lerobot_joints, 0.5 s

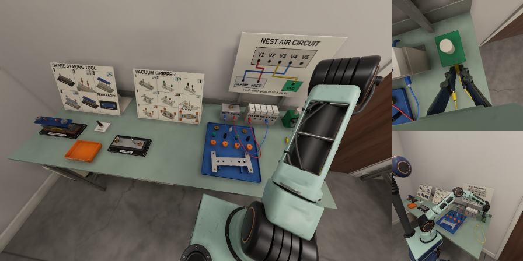R joints 8 53 -31 76 45 51 -63, 643 -250 65, 27 6 -96, 17 -99 -1, 13. Torso joints 381. Base. Camera -9 157 649, 58 18 -79, 30 -95 0
{"j1.pos": 8.1, "j2.pos": 52.8, "j3.pos": -30.8, "j4.pos": 76.0, "j5.pos": 45.2, "j6.pos": 51.1, "j7.pos": -62.8, "grip.pos": 9, "t1.pos": 380.7, "forward.pos": 0.0, "left.pos": 0.0, "turn_left.pos": 0.0}

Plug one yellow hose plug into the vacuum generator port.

{"j1.pos": 8.3, "j2.pos": 52.5, "j3.pos": -30.6, "j4.pos": 76.5, "j5.pos": 45.4, "j6.pos": 50.9, "j7.pos": -63.3, "grip.pos": 20, "t1.pos": 380.8, "forward.pos": 0.0, "left.pos": 0.0, "turn_left.pos": 0.0}
